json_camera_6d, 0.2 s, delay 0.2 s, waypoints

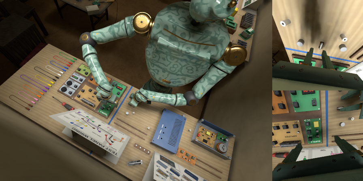R -186 81 953, -9 45 89, 94 34 -7, 110. L -38 81 1067, -39 25 88, -47 77 -43, 29. Base. Camera 1034, 10 -44 -89
{"right": {"position": [-0.186, 0.081, 0.953], "rotation": [0.330, -0.830, 0.450, 0.939, 0.335, -0.071], "gripper": 0.110}, "left": {"position": [-0.038, 0.081, 1.067], "rotation": [0.792, 0.582, 0.184, -0.468, 0.773, -0.429], "gripper": 0.029}, "base": [0.000, 0.000, 0.000]}

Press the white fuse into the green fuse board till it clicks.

{"right": {"position": [-0.185, 0.081, 0.953], "rotation": [0.330, -0.830, 0.450, 0.939, 0.335, -0.071], "gripper": 0.110}, "left": {"position": [-0.042, 0.098, 1.082], "rotation": [0.792, 0.582, 0.185, -0.468, 0.773, -0.428], "gripper": 0.015}, "base": [0.000, 0.000, 0.001]}
